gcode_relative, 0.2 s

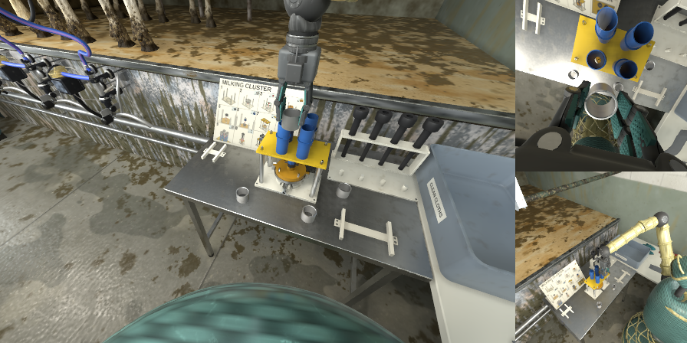R 602 -37 365, -1 0 -100, -26 -97 0, 46. Camera 130 7 623, 70 7 -71, 10 -100 0

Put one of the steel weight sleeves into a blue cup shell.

G91 G1 X40.0 Y7.8 Z-0.1 A0.0 B0.0 C0.0 S36.4
